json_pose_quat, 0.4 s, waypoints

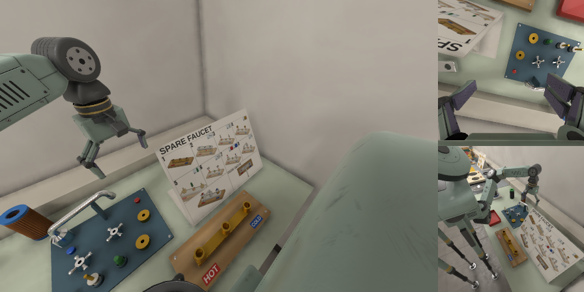R 619 -62 244, -1 0 -100, -25 97 0, 120. Base. Camera 219 -58 535, 57 -53 -63, -68 -74 0
{"arm": {"position": [0.619, -0.062, 0.244], "rotation": [0.005, 0.128, -0.992, -0.001], "gripper": 0.120}, "base": [0.000, 0.000, 0.000]}

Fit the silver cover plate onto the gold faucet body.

{"arm": {"position": [0.682, -0.133, 0.202], "rotation": [-0.001, 0.337, -0.941, -0.003], "gripper": 0.080}}
